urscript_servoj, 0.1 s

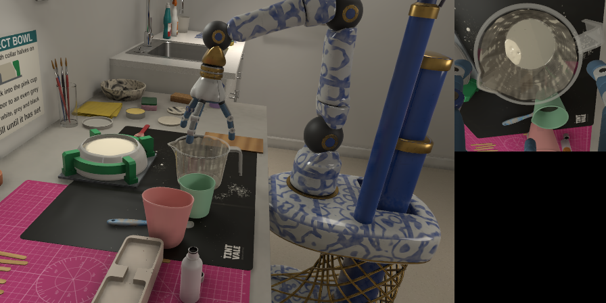R joints -13 -3 0 114 7 63 -126, 401 106 163, 6 12 -99, -72 69 4, 142, tips 0 -84 146, 71 41 146, -72 42 145. Torso joints 379. Base. Camera 294 1059 549, 3 -91 -41, -99 -8 10
servoj([-0.2223, -0.0492, 0.0033, 1.9971, 0.1199, 1.1075, -2.1956])
rq_move(0)
set_thumb([0.000, -0.084, 0.146])
set_index([0.071, 0.041, 0.146])
set_middle([-0.072, 0.042, 0.145])
set_torso([0.379])
set_base([0.000, 0.000, 0.0000])

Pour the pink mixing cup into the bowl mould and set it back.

servoj([-0.2260, -0.1020, 0.0197, 2.0572, 0.2294, 1.0020, -1.9578])
rq_move(16)
set_thumb([0.000, -0.077, 0.147])
set_index([0.062, 0.036, 0.147])
set_middle([-0.063, 0.037, 0.146])
